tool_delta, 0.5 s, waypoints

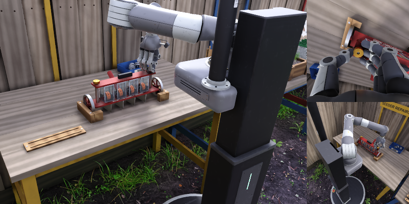R 8 538 1396, 0 100 0, -57 0 -82, 26, tips 0 -24 176, 30 18 177, 0 25 179, -30 17 177. Base. Camera 719, 2 47 88, 100 -4 0

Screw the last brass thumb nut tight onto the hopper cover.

R501501500500500506508t500496500i500505500m500504500r500505500 B500500500
